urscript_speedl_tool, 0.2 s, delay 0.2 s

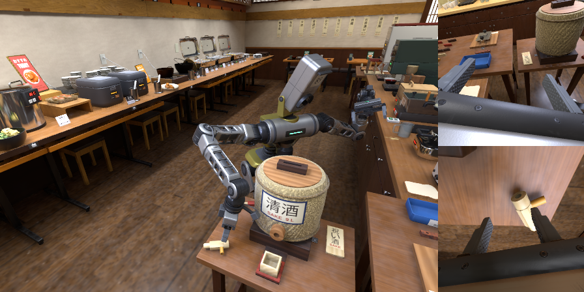R 7 684 638, -22 98 3, -17 0 -99, 63. L 688 389 1019, -38 30 -88, -80 37 47, 110. Base. Camera 1446, -1 45 89, 100 3 0

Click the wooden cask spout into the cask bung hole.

speedl(in_tool([-0.059, 0.042, 0.002, -0.10, 0.03, -0.45]), a=5) # right
rq_move(121) # right
speedl(in_tool([0.000, 0.000, 0.000, 0.00, 0.00, 0.00]), a=5) # left
rq_move(0) # left
set_base([0.000, 0.000, 0.00])
